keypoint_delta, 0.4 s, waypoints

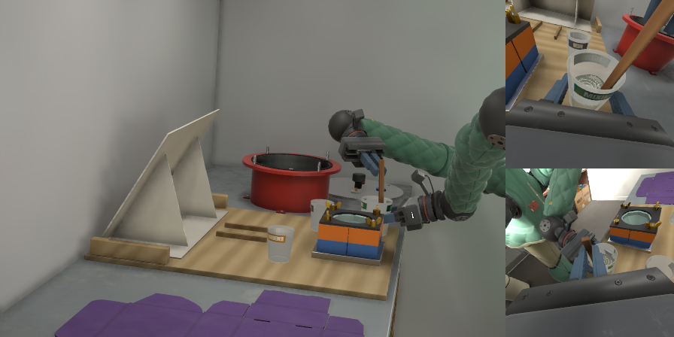R 339 415 2041, 34 37 -86, -93 -1 -37, 11. L 330 524 1994, -89 32 31, 33 1 94, 67. Base. Camera 576, 1 21 98, 100 -7 0

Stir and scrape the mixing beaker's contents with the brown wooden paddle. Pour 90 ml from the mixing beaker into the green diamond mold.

R496503440491500497511501505 L499500499498501496501501504 B500500500
